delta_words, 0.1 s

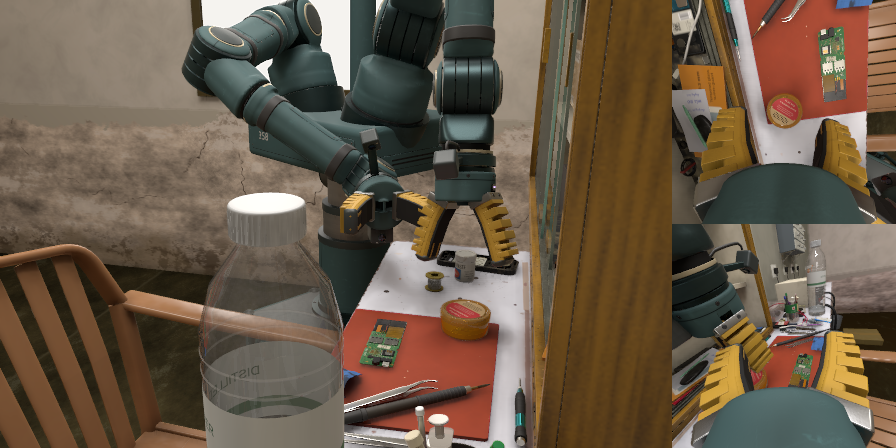R 68 235 736, 8 -1 -100, -100 0 -8, 71. L 149 263 682, -2 96 -27, -82 14 55, 67. Camera 365, 0 31 95, 100 1 0

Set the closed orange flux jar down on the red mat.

R near 1 tipaway 0 close 1 L left 6 up 23 away 1 tipnear 8 tipright 1 close 1
